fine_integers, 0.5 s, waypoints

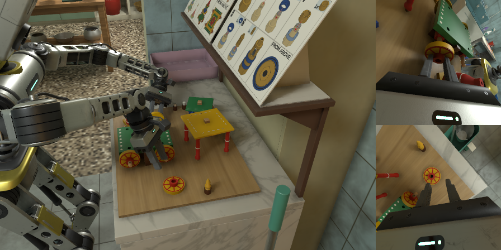R 486 -202 146, 31 -14 -94, -42 -91 0, 36. L 477 177 59, -18 -87 -45, -87 -7 49, 27. Base. Camera 491 -916 775, 9 81 -58, 99 -12 -1
48613,-20242,14607,29534,-6586,5215,3580,47708,17709,5920,17182,-11639,4822,2668,0,0,0

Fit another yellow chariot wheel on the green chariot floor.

48614,-20238,14611,29529,-6585,5218,3580,47684,17510,5320,17169,-11308,5080,1463,-36,3,-2
